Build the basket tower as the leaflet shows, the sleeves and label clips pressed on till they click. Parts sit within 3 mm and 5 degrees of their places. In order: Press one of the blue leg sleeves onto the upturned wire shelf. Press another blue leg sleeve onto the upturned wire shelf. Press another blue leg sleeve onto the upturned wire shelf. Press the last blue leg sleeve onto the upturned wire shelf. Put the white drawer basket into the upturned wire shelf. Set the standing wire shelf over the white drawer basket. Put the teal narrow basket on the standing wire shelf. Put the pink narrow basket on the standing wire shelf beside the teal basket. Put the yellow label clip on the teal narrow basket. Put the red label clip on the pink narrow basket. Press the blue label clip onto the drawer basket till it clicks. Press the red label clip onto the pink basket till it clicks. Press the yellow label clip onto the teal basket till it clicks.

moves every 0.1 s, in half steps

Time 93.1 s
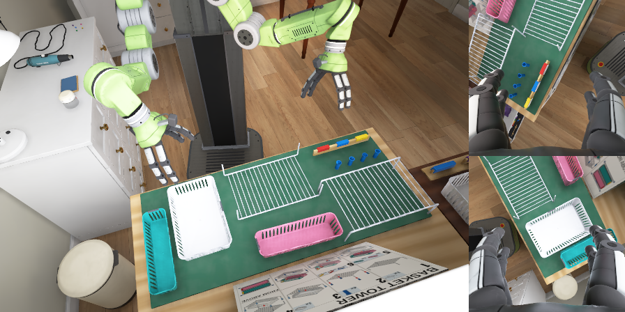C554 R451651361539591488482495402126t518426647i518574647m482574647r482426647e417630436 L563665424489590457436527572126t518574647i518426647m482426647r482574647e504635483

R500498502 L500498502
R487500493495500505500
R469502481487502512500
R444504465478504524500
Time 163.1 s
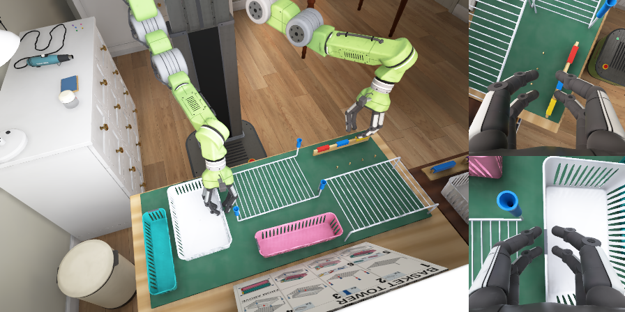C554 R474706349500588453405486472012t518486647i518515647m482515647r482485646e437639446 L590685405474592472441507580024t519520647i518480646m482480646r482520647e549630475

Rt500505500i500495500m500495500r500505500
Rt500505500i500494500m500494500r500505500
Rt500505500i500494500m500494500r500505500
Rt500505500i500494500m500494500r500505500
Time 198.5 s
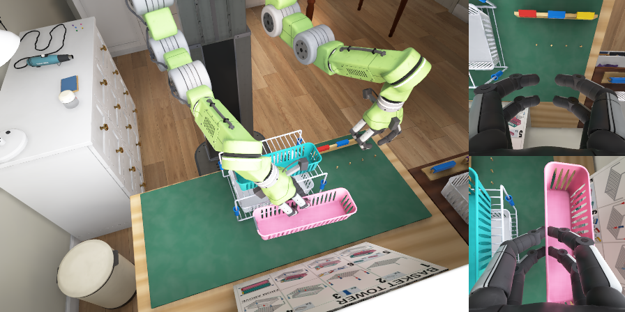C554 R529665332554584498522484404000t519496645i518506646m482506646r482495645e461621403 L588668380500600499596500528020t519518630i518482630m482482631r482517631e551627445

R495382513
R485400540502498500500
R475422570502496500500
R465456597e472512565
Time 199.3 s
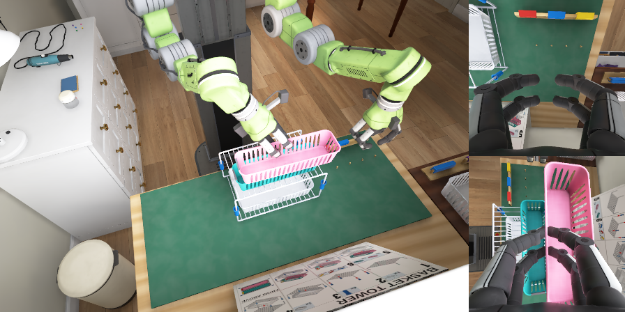C554 R519642362554584499524483404000t519496645i518506646m482506646r482495645e451620425 L588668380500600499596500528020t519518630i518482630m482482631r482517631e551627445

R459504614504494501500
R460514610
R461530604502496500500
R473562576
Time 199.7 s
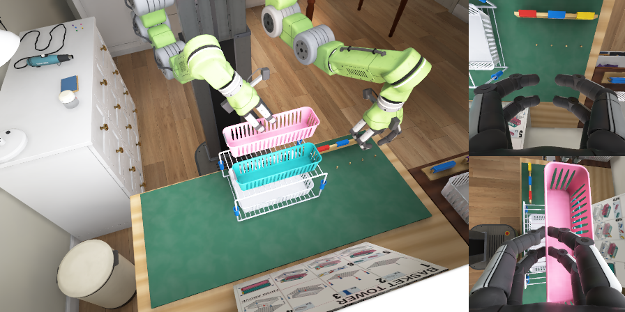C554 R511645384554584500526483405000t519496645i518506646m482506646r482495645e442630442 L588668380500600499596500528020t519518630i518482630m482482631r482517631e551627445

R484592544
R494600519
R497584505502498500500
R498546502
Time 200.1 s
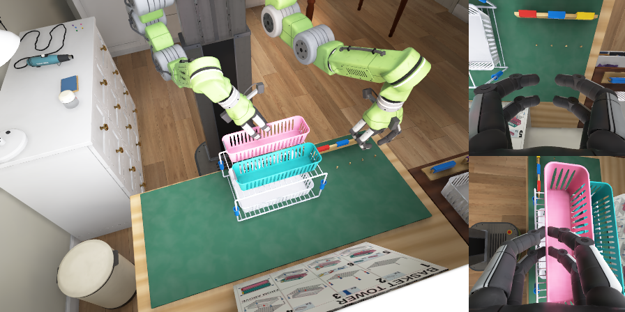C554 R509663390554584501527484405000t519496645i518506646m482506646r482495645e438639450 L588668380500600499596500528020t519518630i518482630m482482631r482517631e551627445

R498516502
hold
hold
R501508504498498500500
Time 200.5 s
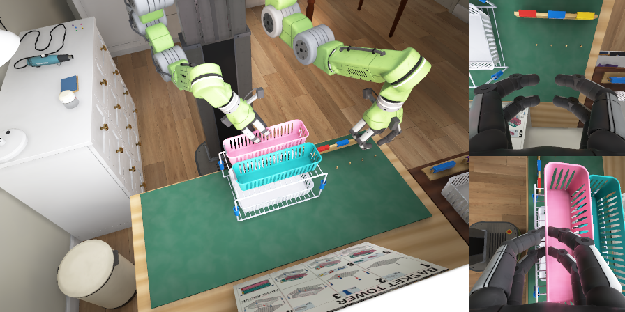C554 R509665390554584502527484405000t519496645i518506646m482506646r482495645e437640450 L588668380500600499596500528020t519518630i518482630m482482631r482517631e551627445

R501516504495498497500
R501520504
R499518504
R500510502
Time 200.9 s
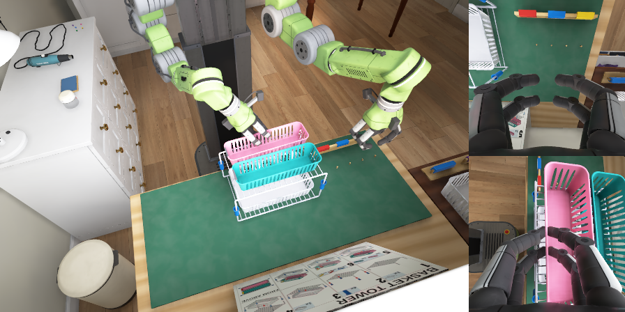C554 R509669390555584500528482406000t519496645i518506646m482506646r482495645e436642452 L588668380500600499596500528020t519518630i518482630m482482631r482517631e551627445

hold
hold
Rt500517491i500473484m500473484r500526485
R500496502t500506497i500490496m500490496r500509496
Rt500499500i500501500m500501500r500499500
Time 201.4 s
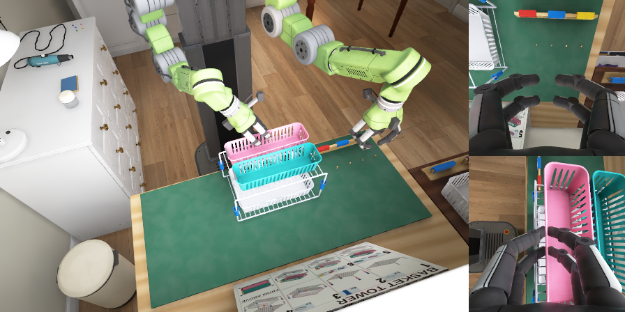C554 R509669390555584500528482406000t519495646i518507646m482507646r482494646e436642452 L588668380500600499596500528020t519518630i518482630m482482631r482517631e551627445

hold
Rt500499499i500501499m500501499r500499499
Rt500498499i500501499m500502499r500499499
R498496502t500494500i500505500m500505500r500495500 L502498502
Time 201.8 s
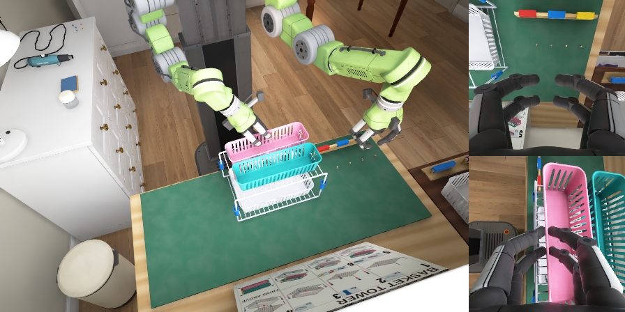C554 R509669391555584500528482406001t519492645i518509646m482509646r482492645e436642452 L588668380500600499596500528020t519518630i518482630m482482631r482517631e551627445

R498470502t500490501i500510501m500509501r500490501 L519494508
R498438500i500508501m500507501r500492501 L542490515
R491420486502508502500e518474471 L563486522
R482420468507518508500t500502500i500497500m500498500r500502500e527482451 L575484524e535480497
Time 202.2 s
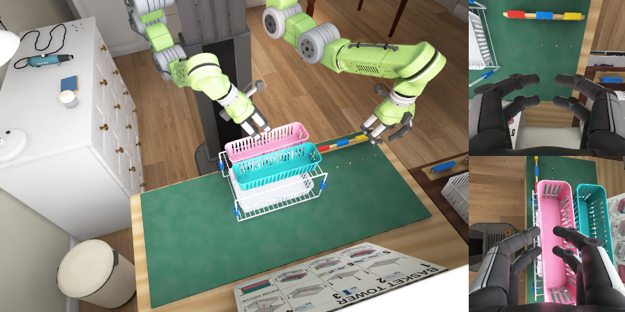C554 R508657388554584499524483405018t519483646i518517647m482517647r482483646e438638449 L598666383500600499596500528020t519518630i518482630m482482631r482517631e555626444

R470430440510534510500t500504500i500495500m500495500r500504500e532484437 L567484523
R460442418512544513500t500504500i500495500r500504500e531476431 L552488517
R452450408511550515500t500504500i500495500m500495500r500504500e527466432 L527494510e513500499
R450450407509554514500t500504500i500495500m500495500r500504500 L507494504
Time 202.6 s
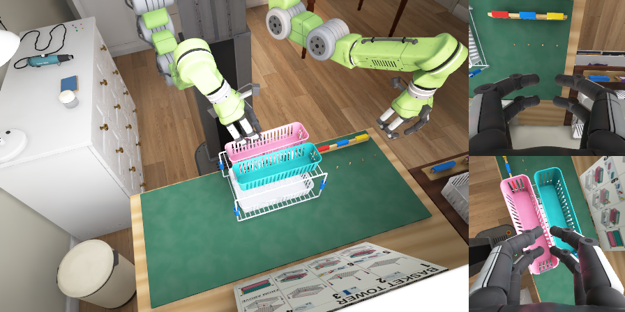C554 R500645371544589491495492400007t519488646i518511647m482511647r482488646e444634436 L607665385500600499596500528020t519518630i518482630m482482631r482517631e560623444

R448454409508556512500t500504500i500495500m500495500r500504500e518466436 L498496502
R443458412506556510500t500504500i500494500m500495500r500505500e513468439 Le500504498
R434464416505558507500t500504500i500495500m500495500r500505500e505470450 Le500504498
R425470420503558507500t500504500r500505500
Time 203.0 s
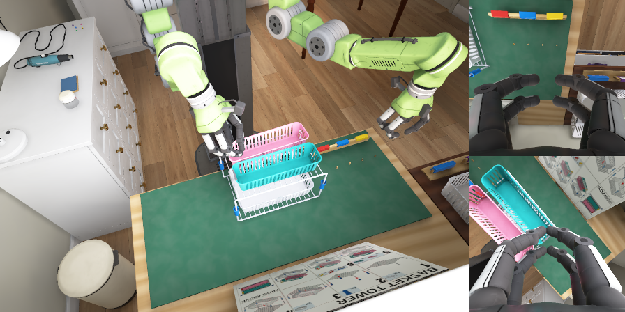C554 R487637352533592480456496410000t519493647i518507647m482506647r482492647e446626424 L607664385501600499596500528020t519518630i518482630m482482631r482517631e560624444

R413482430501558506500t500505498i500491496m500491496r500508497
R405490437497558503500t500510495i500484492m500485492r500514493
R399494446496558501500t500504498i500492497m500493497r500506497e482506480
R396496451496558501500e480512479 Le500492498
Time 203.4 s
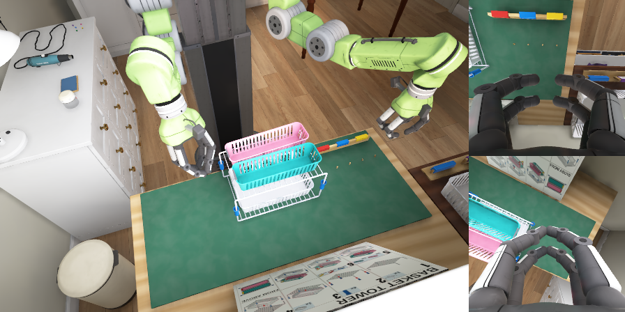C554 R467635339520593469424495435000t519494646i518506647m482505647r482493647e443623419 L607665386500600499596500528020t519518630i518482630m482482631r482517631e560624444

R393490465494558499500t500503499i500494498m500494498r500505498
R391484476490558498500i500494497
R388476496488558497500m500494497
R391470511489558496500t500503498
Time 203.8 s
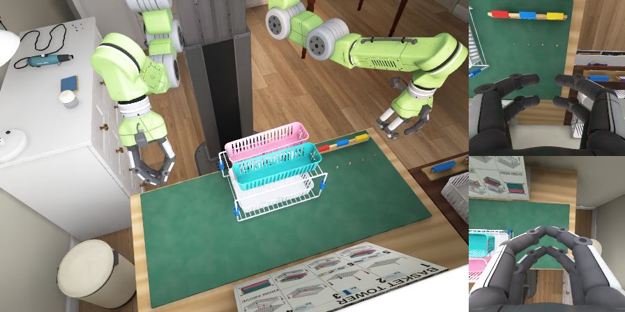C554 R444631335507590457404494472000t519493647i518505647m482505647r482493647e437624419 L607665385500600499596500528020t519518630i518482630m482482631r482517631e560623444

R393464524487556493500m500495497r500505497e475510519
R396462529485552493500
R413468524487544493500i500495498r500504498
R433474518489534494500m500495498
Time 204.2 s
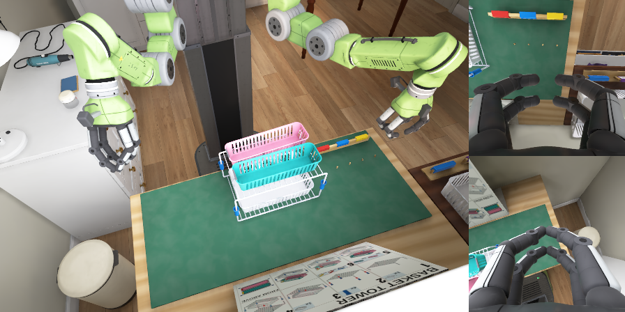C554 R425623339496586449400499506000t519493646i518505647m482505646r482493646e432625424 L607664385500600499596500528020t519518630i518482630m482482631r482517631e560624444

R463486512495518497500t500503499
R486494507498506500500
hold
hold
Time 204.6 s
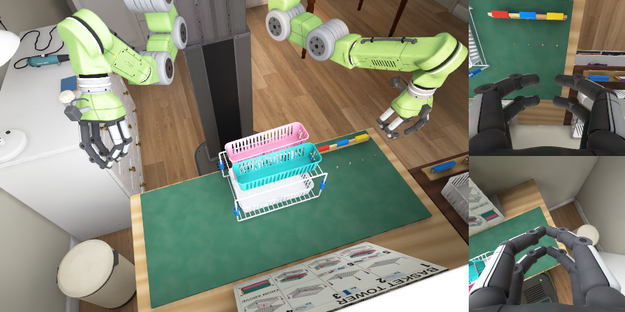C554 R421622340494585447401500512000t519493646i518505647m482506646r482493646e431625426 L607665385500600499596500528020t519518630i518482630m482482631r482517631e560624444

Rt500503498
Ri500496498m500496498r500504498
B499497500
Rt500502499 B494486500
B487471500
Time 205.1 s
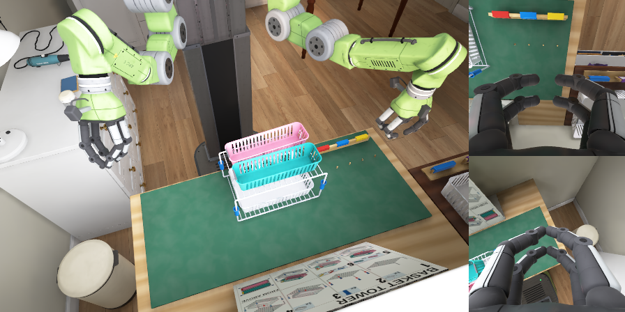C554 R421622340493585448401499512000t519493646i518505647m482506646r482493646e429625426 L606665385500600499596500528020t519518630i518482630m482482631r482517631e558624444

B482460500
B481459500
B485467499
B491481499
